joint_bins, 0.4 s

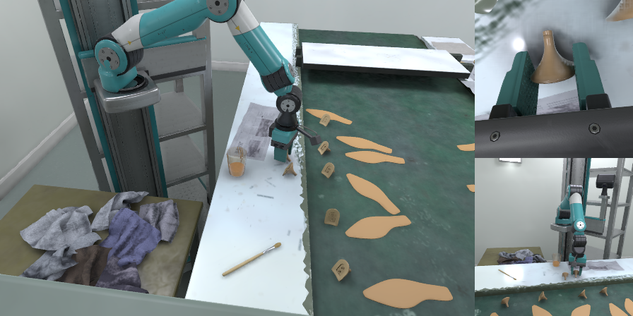R joints -48 57 92 0 31 15, 569 271 23, 0 0 -100, 54 -84 0, 34. Torso joints 679. Camera 1221 -265 637, -69 39 -61, 49 87 1

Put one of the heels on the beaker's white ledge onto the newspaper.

116 106 147 128 131 140 91 128
